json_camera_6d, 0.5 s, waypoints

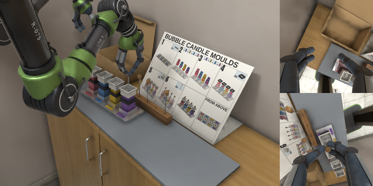R -37 -81 1003, -7 86 51, -86 20 -46, 4, tips 0 -10 144, 12 9 145, -12 11 146. L -231 -288 1249, 10 69 71, 88 27 -38, 62, tips 0 40 145, 12 -39 147, -12 -39 146. Base. Camera 678, 3 -84 -54
{"right": {"position": [-0.037, -0.081, 1.003], "rotation": [0.503, 0.471, -0.725, -0.862, 0.204, -0.465], "gripper": 0.004, "thumb": [0.000, -0.010, 0.144], "index": [0.012, 0.009, 0.145], "middle": [-0.012, 0.011, 0.146]}, "left": {"position": [-0.231, -0.288, 1.249], "rotation": [0.457, -0.669, 0.586, 0.884, 0.270, -0.382], "gripper": 0.062, "thumb": [0.000, 0.040, 0.145], "index": [0.012, -0.039, 0.147], "middle": [-0.012, -0.039, 0.146]}, "base": [0.000, 0.000, 0.000]}

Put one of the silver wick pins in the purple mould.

{"right": {"position": [-0.039, -0.042, 1.028], "rotation": [0.502, 0.467, -0.727, -0.862, 0.203, -0.465], "gripper": 0.000, "thumb": [0.000, -0.003, 0.141], "index": [0.012, 0.005, 0.144], "middle": [-0.012, 0.001, 0.142]}, "left": {"position": [-0.231, -0.288, 1.249], "rotation": [0.461, -0.666, 0.587, 0.882, 0.271, -0.385], "gripper": 0.062, "thumb": [0.000, 0.040, 0.145], "index": [0.012, -0.039, 0.147], "middle": [-0.012, -0.039, 0.147]}, "base": [0.000, 0.000, 0.000]}
